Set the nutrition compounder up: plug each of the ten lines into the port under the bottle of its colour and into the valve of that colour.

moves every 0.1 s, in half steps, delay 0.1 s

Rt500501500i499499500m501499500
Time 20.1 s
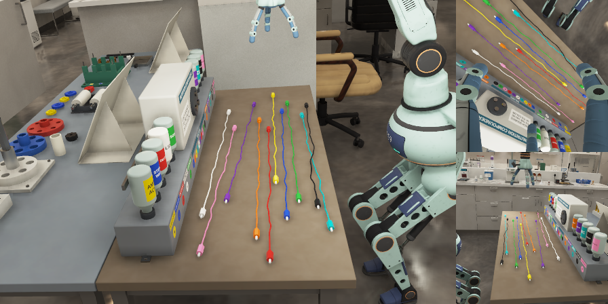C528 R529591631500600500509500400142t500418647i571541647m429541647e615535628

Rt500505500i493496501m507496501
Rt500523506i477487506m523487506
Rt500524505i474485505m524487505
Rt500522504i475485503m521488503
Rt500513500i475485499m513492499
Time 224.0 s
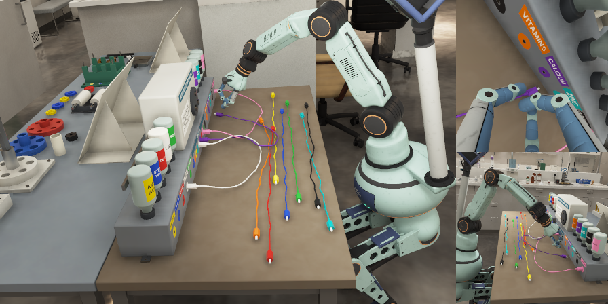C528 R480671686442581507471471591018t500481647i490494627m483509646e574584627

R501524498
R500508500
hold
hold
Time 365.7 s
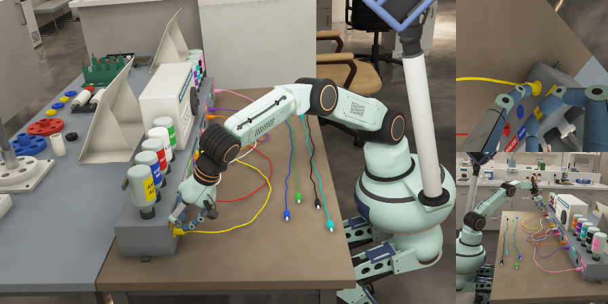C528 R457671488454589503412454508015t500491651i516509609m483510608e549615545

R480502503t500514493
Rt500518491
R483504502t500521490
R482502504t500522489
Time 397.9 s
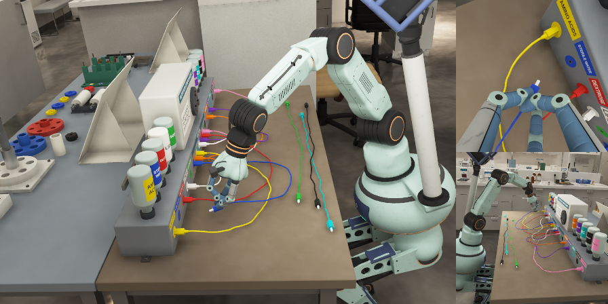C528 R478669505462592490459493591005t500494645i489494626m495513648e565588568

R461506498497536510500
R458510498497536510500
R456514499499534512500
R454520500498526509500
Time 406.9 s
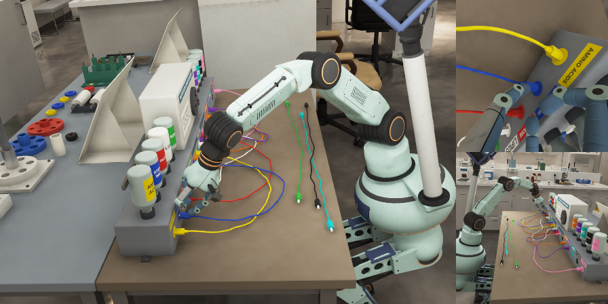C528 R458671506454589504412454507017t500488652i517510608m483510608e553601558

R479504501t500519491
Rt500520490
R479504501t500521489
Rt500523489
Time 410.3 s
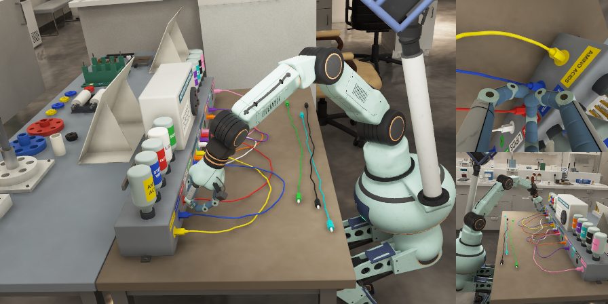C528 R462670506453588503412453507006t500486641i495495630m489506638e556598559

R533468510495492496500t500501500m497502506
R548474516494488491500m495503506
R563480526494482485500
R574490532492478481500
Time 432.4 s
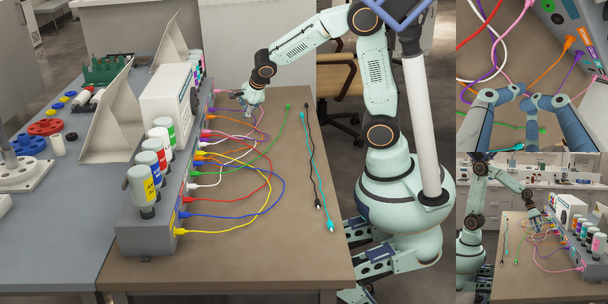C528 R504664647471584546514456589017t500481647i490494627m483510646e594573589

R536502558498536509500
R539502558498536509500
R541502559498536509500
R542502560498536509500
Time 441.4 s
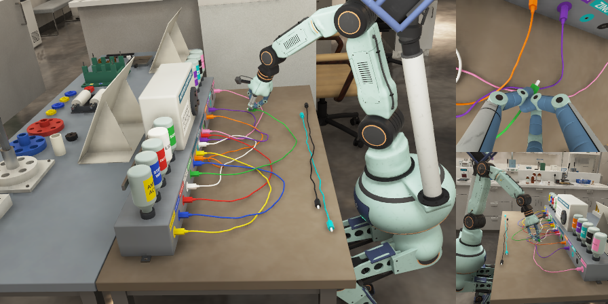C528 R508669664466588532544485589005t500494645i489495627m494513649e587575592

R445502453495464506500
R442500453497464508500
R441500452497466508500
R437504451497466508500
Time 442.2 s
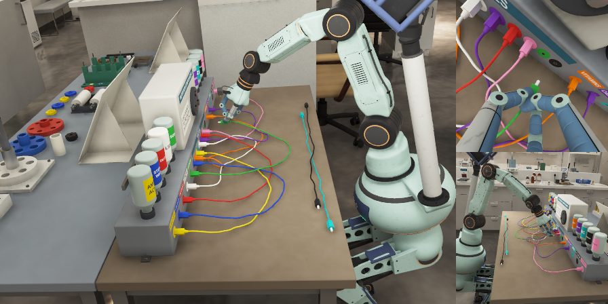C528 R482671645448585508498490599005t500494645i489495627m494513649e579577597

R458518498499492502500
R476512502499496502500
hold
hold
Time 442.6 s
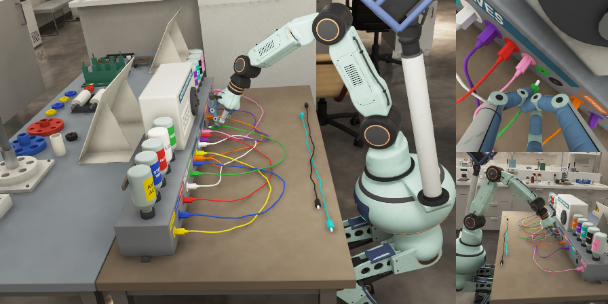C528 R474674644447585504493491599005t500494645i489495627m494513649e572581601

hold
hold
R497500498
R492500497500502500500
R490498497
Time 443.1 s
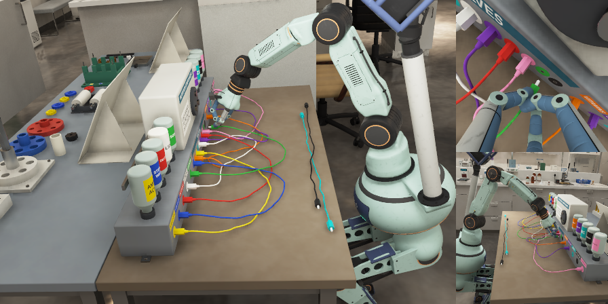C528 R474674644447585504493491599005t500494645i489495627m494513649e572581601

R491498498500502500500
R491500498501502498500
R492500497501502498500
R492498497500502500500
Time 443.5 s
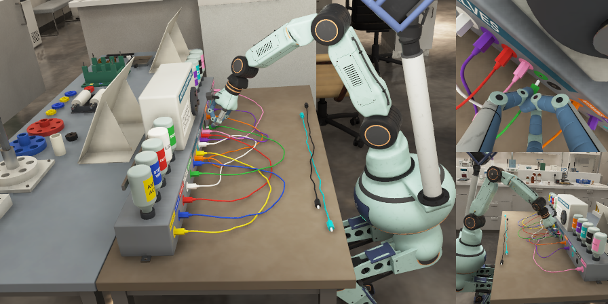C528 R472674644448585505494490599005t500494645i489495627m494513649e571581601

R490498497
R490500500500502500500
R493502500
R496504499500500507500
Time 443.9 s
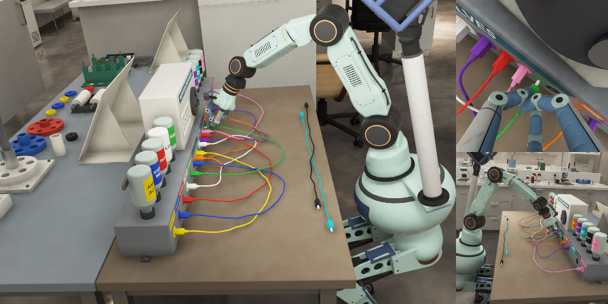C528 R470674643448585506496491599005t500494645i489495627m494513649e570582601

R497504500500498513500
R499500504500492503500
R496496505500486490500
R492494501499496482500
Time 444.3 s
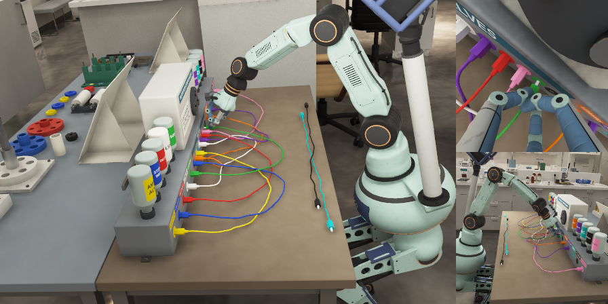C528 R469674644445583504492490599005t500494645i489495627m494513649e570582602

R492494497499512482500
R495498494500520497500
R496504495501518511500
R498504499502504514500
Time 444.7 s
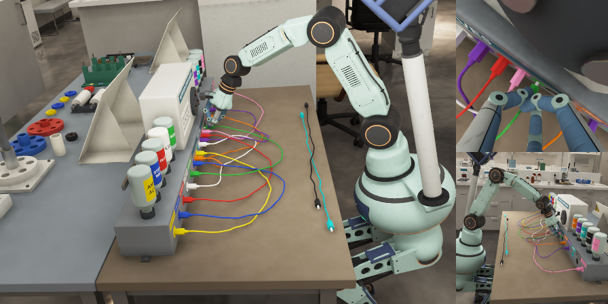C528 R468673643451587507499491600005t500494645i489495627m494512649e568583602

R496502505501490511500
R494500505500490503500
R492500501501496496500
R490500500499500494500
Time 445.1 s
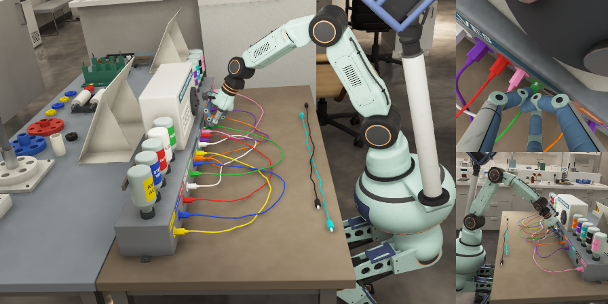C528 R468674643447585506496491599005t500494645i489495627m494512649e569582602

R492498501498500496500
R493500502500500500500
R494502501
R497502500500500503500
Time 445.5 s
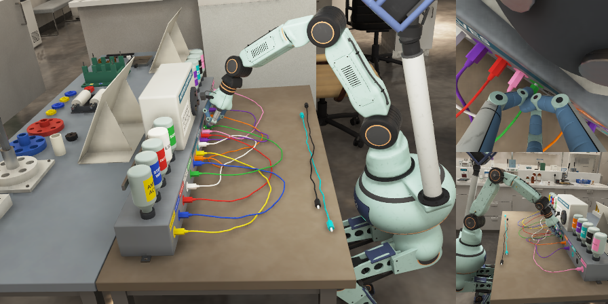C528 R468673644449586506496491600005t500494645i489495627m494513649e568583602

R500502500
hold
hold
hold
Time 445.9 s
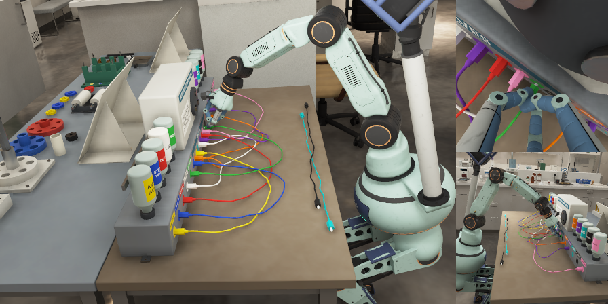C528 R468674644448585506496491600005t500494645i489495627m494513649e568583602

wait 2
Rt500484499m492505501
Rt500487497m488507500
Rt500486497
Rt500489500m493502500
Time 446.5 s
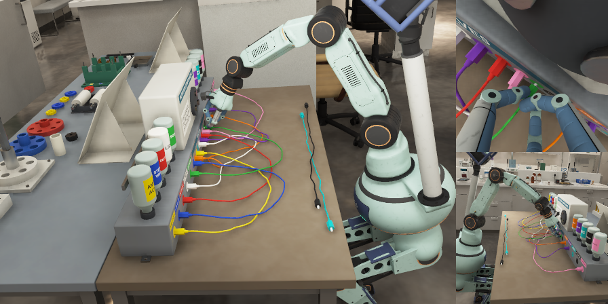C528 R468674644448585506496491600014t500485643i489494627m489515649e568583602

Rt500495503m498496499
Rt500499505m500494498
Rt500502506
Rt500504504
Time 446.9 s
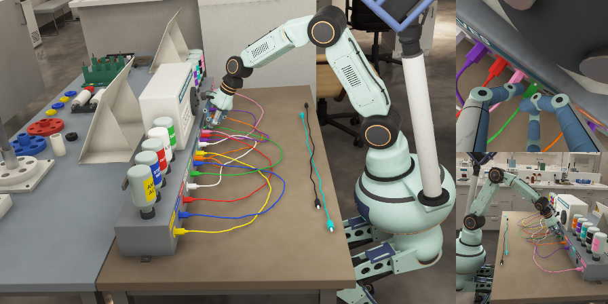C528 R468673644448585506496491600021t500479644i489494627m483514648e568583602

Rt500506501m500499500
Rt500506496
Rt500499497
Rt500494500
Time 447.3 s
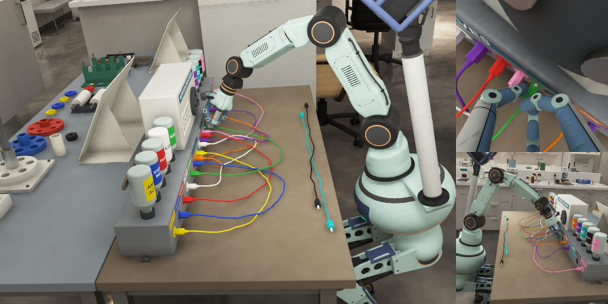C528 R468674643448585506496491600015t500485647i489494627m483512647e568583602

Rt500493502
R512496501503496500500t500495501
R523492500508488499500
R524490498520464497500
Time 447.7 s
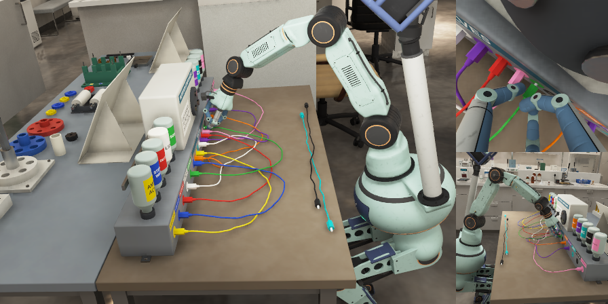C528 R468673644448585506495490599019t500479646i489494627m483512647e569582602

R520492500533440493500m499499500
R514496501542422492500
R508496499547414491500
R504498501550410491500
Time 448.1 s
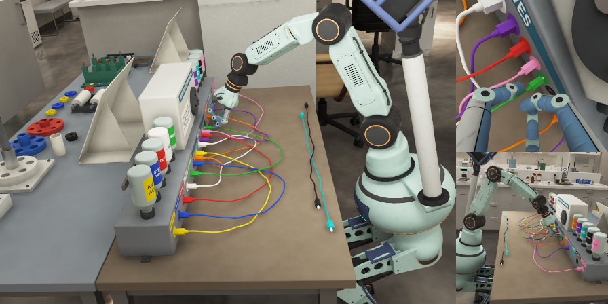C528 R473672643449586504456470585020t500477646i489494627m483511647e572581601

R500500500550410491500
R499500502543420493500m499500499
R500498500536434495500
R500500500522460497500
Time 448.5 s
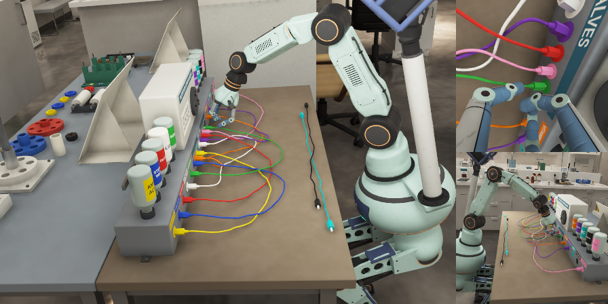C528 R473672643452588503416453527021t500477646i489494627m482511647e571581601

hold
hold
hold
Rt500508502i509505496m503498491
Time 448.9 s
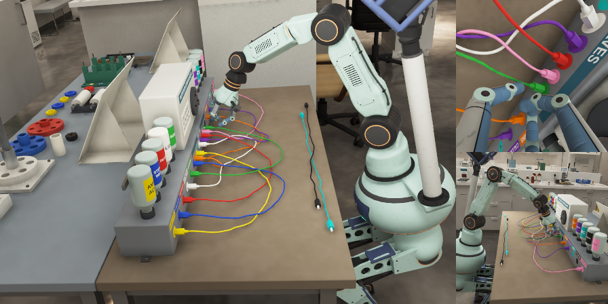C528 R473672643453588504412453507021t500478646i489494627m482511646e571581601

R498502499501502498500t500520501i527515482m503498467
R498506496m501499465
R496510495500500500500t500513499
R498508499t500504500m496502493
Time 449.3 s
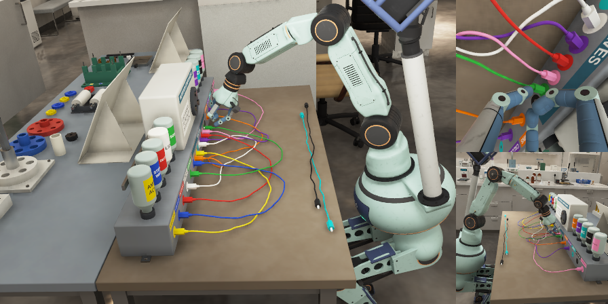C528 R473672643454589504412453507006t500495648i512507610m486508614e571581601

Rt500504499i503502499m498501497
R497502500
R492500501t500502499
R489498501
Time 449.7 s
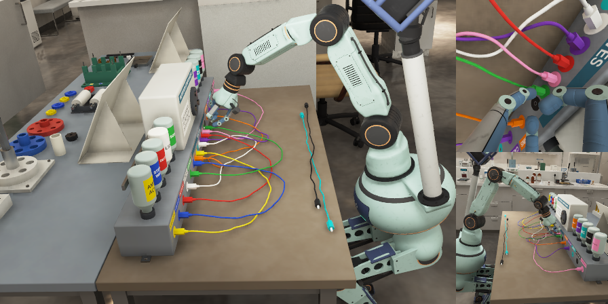C528 R473673643453588504412453507009t500500647i516510608m484509609e570582601

R492498501
R492496501
R490496503
R485494503t500504498
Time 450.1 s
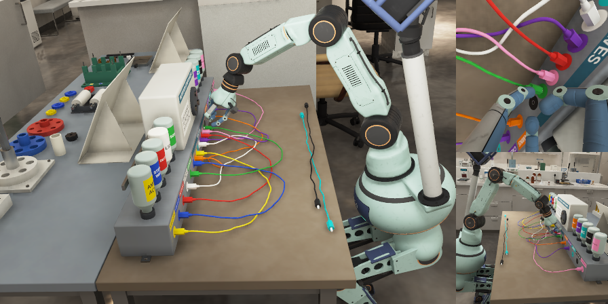C528 R471673643454589504412454508012t500496648i517510608m484509609e569582602

R483492502t500506497
R483494502
R483498502
R482502501
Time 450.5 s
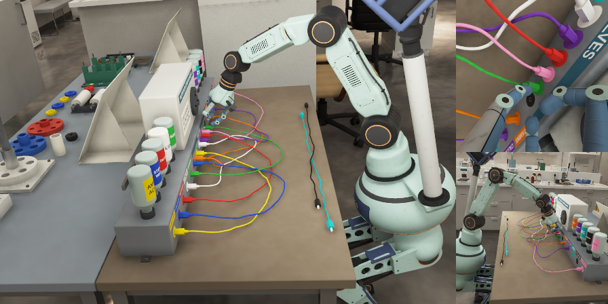C528 R470671644454589504411454508015t500491650i517510608m484509609e568583602

R482502501
R482502501t500514493
R482502501t500516492
R482502501t500519491
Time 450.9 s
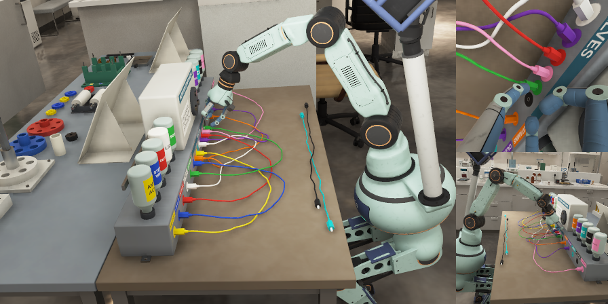C528 R469671644455589504411455508018t500487652i517510608m484509609e567583603

R479502501t500521490
Rt500523489
R482502501t500523488
Rt500524487
R482500501t500525486
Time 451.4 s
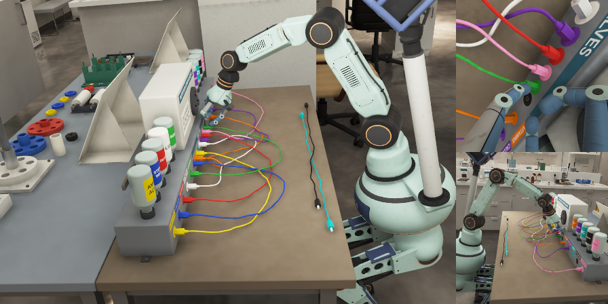C528 R468670644455589504411455508017t500489651i517510608m484509609e567584603

R480500500t500527485
Rt500528484
R480502500t500529483
R483506499t500531482
R504512498t500532481
R522512497t500532480
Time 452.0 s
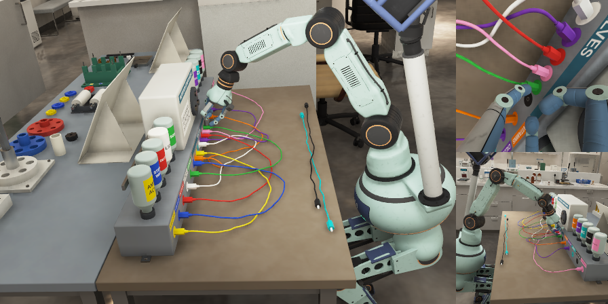C528 R468671644456590504411456507016t500490651i517510608m484509609e566584603

R522496497t500530479
R514484498t500506495
R506486499t500485510
Rt500481514
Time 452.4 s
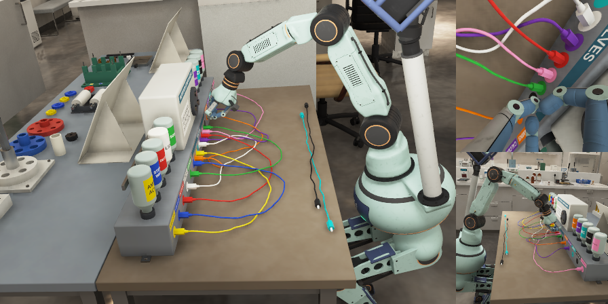C528 R472670643454588504412453507024t500522632i517510608m484509609e571581601

Rt500485510
Rt500492505
Rt500503497i491495503m509495503
Rt500493500
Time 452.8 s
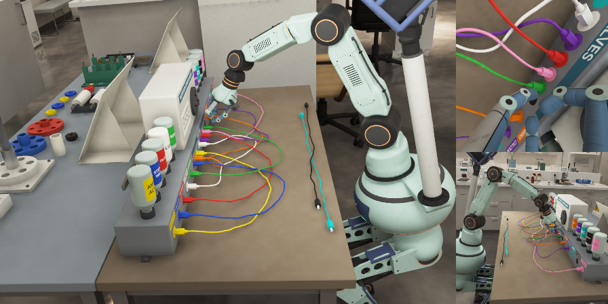C528 R472670643453588504412453507010t500501646i516510609m484509609e571581601

Rt500482504i491494503m509495503
Rt500483504i490494502m510494502
Rt500483502i490494502m509495502
Ri490495501m508497503
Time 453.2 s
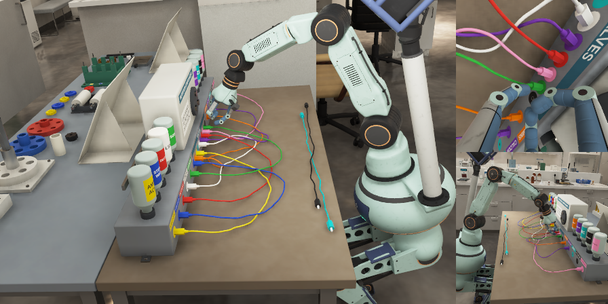C528 R472670643453588504412453507004t500488648i508504614m492503615e571581601

Rt500496498i489496501m507499504
Rt500502497i488496501m506500505
Rt500504497i488496501m505501505
Rt500505496i488496500m504502505
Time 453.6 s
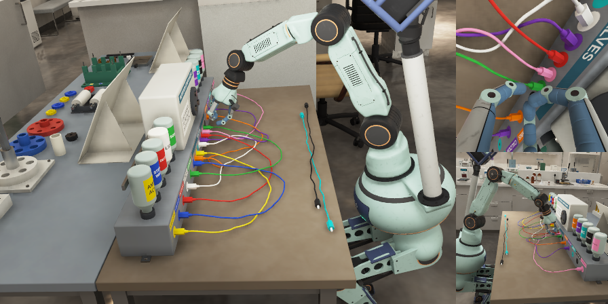C528 R472670643453588504412453507006t500481646i505500625m492500625e571581601

Rt500505496i489496500m503503506
Ri488495499m502504506
Ri488495496m501504506
R502496501m500503506
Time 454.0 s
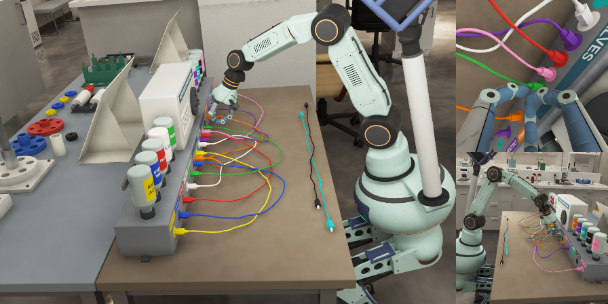C528 R472670643453588504412453507004t500485643i498497632m489505636e571581601

R507484500502502501500m498502505
R514472501502504504500m496502506
R528470509500512503500m495503506
R543476520499522502500
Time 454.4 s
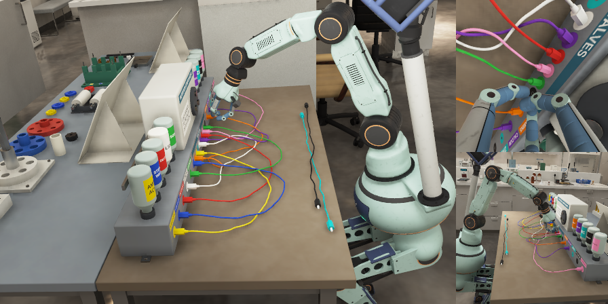C528 R475666644452588506413452509011t500487641i490494627m486508644e574580600

R553484526497530500500
R557490528496534499500
R554496529494536498500
R549498528493536500500t500499501
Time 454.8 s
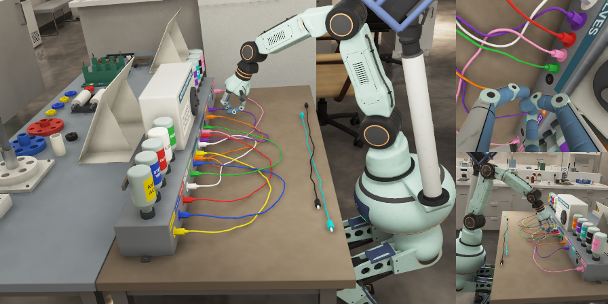C528 R486663650454588514417452530013t500487641i490494627m483510647e581577596

R548498526494538501500
R546500525494536501500
R545500524494536501500t500499501
R543500526496536502500
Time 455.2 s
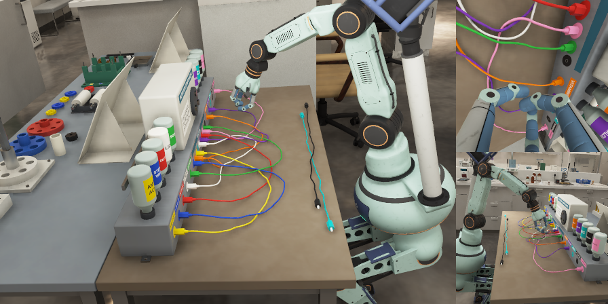C528 R497663655458588522429454554013t500486642i490494627m483510647e586575593

R543502523496536502500t500499501
R542502524496536502500t500499501
R540502523496536505500t500499501
R539502522496536505500t500499501
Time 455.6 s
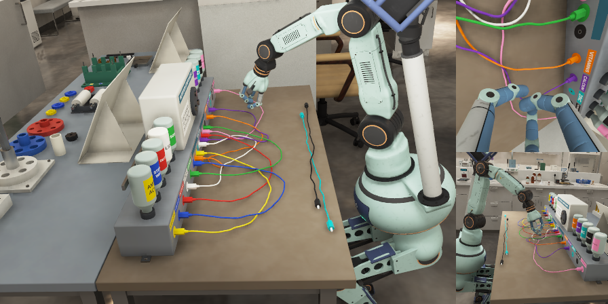C528 R505663660463588529445454570014t500485644i490494627m483510647e590574591

R539502522496536505500t500498501
R539500522498536506500t500498501
R539502522498536506500t500498501
R539502522498536506500t500498502
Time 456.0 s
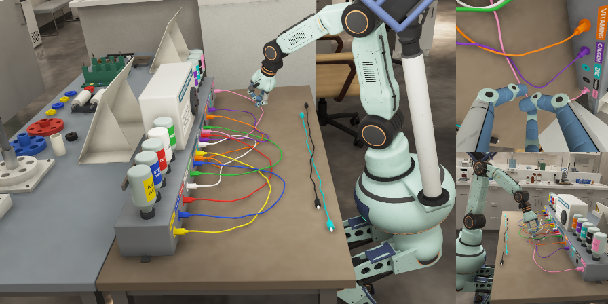C528 R515663666468587537471454584016t500483645i490494627m483510647e592574589

R539502522498536509500t500498501
R539502522498536509500
R539502522498536509500t500499500
R539504522498536509500
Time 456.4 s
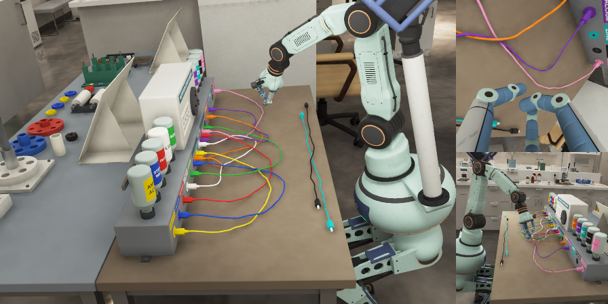C528 R523664671474586543498455589017t500481646i490494627m483510647e594573587

R539502522500534510500
R539502522500534510500
R539502522500536510500
R539504522500536510500
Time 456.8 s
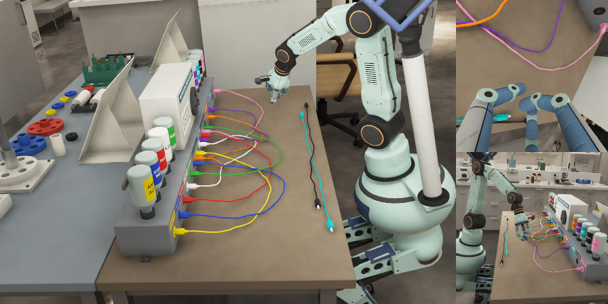C528 R531664675478585548521456587017t500481646i490494627m483510647e595573585

R540504523501534511500
R540502523501534511500
R540504523501534511500
R542504524501536511500
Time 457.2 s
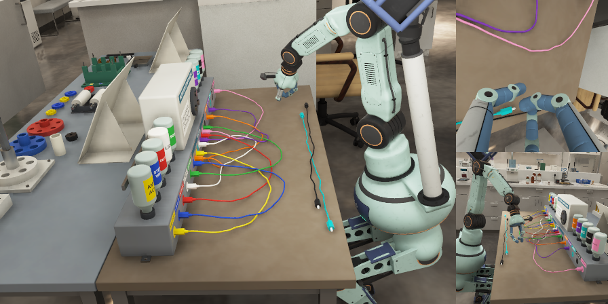C528 R541665680486583554550459577017t500481646i490494627m483510647e595573584

R543504526501534511500
R543504526501534511500
R545506527503534512500
R548508526503536512500
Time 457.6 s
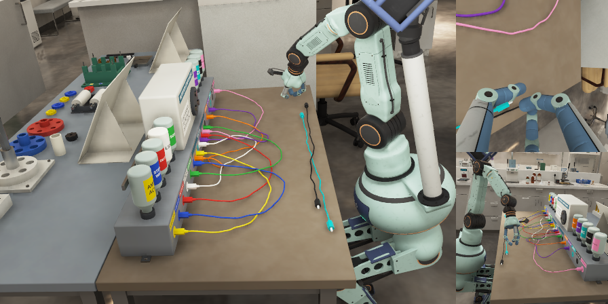C528 R549666685492582557569463563017t500481646i490494627m483510647e594574585

R551508529503536510500
R551510532503534510500
R551516532501534508500
R549522528500532507500
